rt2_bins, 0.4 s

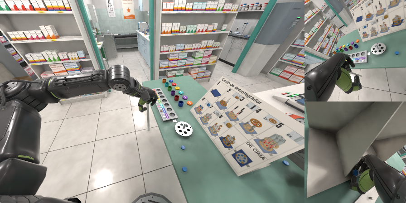R 483 -451 1, 0 0 -100, 33 95 0, 11, tips 17 28 107, 18 65 108, 6 43 74, -10 40 66, -21 39 59. L 453 99 201, 0 0 -100, -82 57 0, 17, tips 17 -25 107, 17 -69 108, 6 -44 74, -10 -40 66, -22 -39 60. Base. Camera 106 14 551, 74 14 -65, 19 -98 0

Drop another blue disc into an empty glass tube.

0 128 128 128 128 128 128 243 128 130 127 128 127 128 128 128 128 127 128 128 128 128 129 128 128 128 128 128 128 210 128 128 128 128 128 128 128 128 128 128 128 128 128 128 128 128 128 128
